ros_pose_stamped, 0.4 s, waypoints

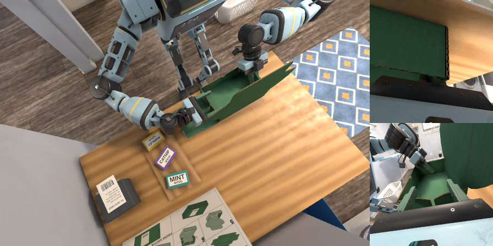R 505 -159 928, -2 99 -16, 100 2 1, 75. L 501 61 876, 54 1 -84, -2 100 0, 10. Base. Camera 704 -348 1581, -26 6 -96, 49 87 -8
right_pose: {position: {x: 0.5049, y: -0.1591, z: 0.9278}, orientation: {x: -0.531, y: -0.545, z: -0.456, w: 0.461}}
right_gripper: {position: 0.0752}
left_pose: {position: {x: 0.5009, y: 0.0611, z: 0.8763}, orientation: {x: -0.008, y: 0.960, z: 0.004, w: 0.281}}
left_gripper: {position: 0.0097}
base: {forward: 0.0000, left: 0.0000, turn_left: 0.000}

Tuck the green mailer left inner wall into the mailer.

right_pose: {position: {x: 0.5057, y: -0.1595, z: 0.9202}, orientation: {x: -0.536, y: -0.545, z: -0.451, w: 0.461}}
right_gripper: {position: 0.0761}
left_pose: {position: {x: 0.5019, y: 0.0608, z: 0.8781}, orientation: {x: -0.008, y: 0.957, z: 0.006, w: 0.289}}
left_gripper: {position: 0.0078}
base: {forward: 0.0001, left: 0.0000, turn_left: 0.000}
